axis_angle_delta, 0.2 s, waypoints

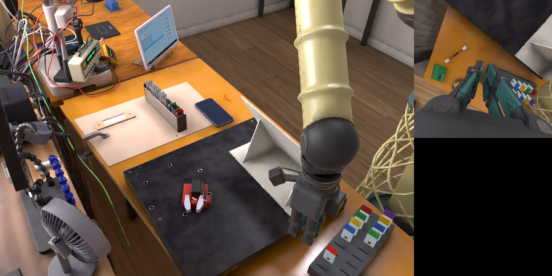R 738 -34 187, 0 0 -100, -98 -22 0, 12. Base. Camera 1157 195 824, -46 -59 -67, -78 62 -1

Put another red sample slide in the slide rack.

position: -3.1 2.1 -0.7; rotation: -0.01 0.02 -1.00 3.0
base: 0.0 0.0 0.0
